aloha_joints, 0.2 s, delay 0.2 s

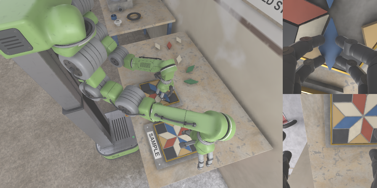R joints 45 -6 83 35 121 147 -14, 401 -517 191, 0 0 -100, 0 100 0, 126, tips 18 -74 147, 18 74 147, -18 74 147, -18 -74 147. L joints -46 16 22 68 130 135 17, 415 -150 59, 0 0 -100, 93 37 0, 14, tips 19 15 146, 18 -15 147, -18 -15 146, -18 17 147. Torso joints 796. Base. Camera 176 -620 867, 11 54 -83, 96 -29 -6
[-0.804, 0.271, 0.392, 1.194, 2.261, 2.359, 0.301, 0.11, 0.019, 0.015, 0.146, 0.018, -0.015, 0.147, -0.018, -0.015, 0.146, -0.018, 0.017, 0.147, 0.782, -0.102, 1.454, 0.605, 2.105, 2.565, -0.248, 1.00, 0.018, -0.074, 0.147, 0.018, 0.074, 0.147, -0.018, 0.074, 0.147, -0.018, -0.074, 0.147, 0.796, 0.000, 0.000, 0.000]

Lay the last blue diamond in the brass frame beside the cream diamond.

[-0.805, 0.279, 0.366, 1.190, 2.289, 2.316, 0.332, 0.00, 0.019, 0.012, 0.145, 0.018, -0.007, 0.144, -0.018, -0.008, 0.144, -0.018, 0.008, 0.144, 0.782, -0.102, 1.453, 0.605, 2.105, 2.565, -0.247, 1.00, 0.018, -0.074, 0.147, 0.018, 0.074, 0.147, -0.018, 0.074, 0.147, -0.018, -0.074, 0.147, 0.796, 0.000, 0.000, 0.000]
